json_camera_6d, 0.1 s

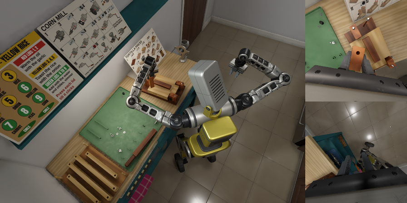R 608 -202 1274, 9 49 87, 69 60 -41, 34. L -18 -190 1307, 0 35 94, 94 -31 12, 30. Base. Camera 1279, -9 -49 -87
{"right": {"position": [0.608, -0.202, 1.274], "rotation": [0.721, -0.633, 0.283, 0.688, 0.600, -0.409], "gripper": 0.034}, "left": {"position": [-0.018, -0.190, 1.307], "rotation": [-0.336, -0.882, 0.330, 0.942, -0.314, 0.120], "gripper": 0.030}, "base": [0.000, 0.000, 0.000]}

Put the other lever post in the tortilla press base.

{"right": {"position": [0.608, -0.203, 1.274], "rotation": [0.721, -0.633, 0.284, 0.688, 0.600, -0.409], "gripper": 0.034}, "left": {"position": [-0.018, -0.213, 1.314], "rotation": [-0.476, -0.834, 0.280, 0.878, -0.433, 0.204], "gripper": 0.019}, "base": [0.000, 0.000, 0.000]}
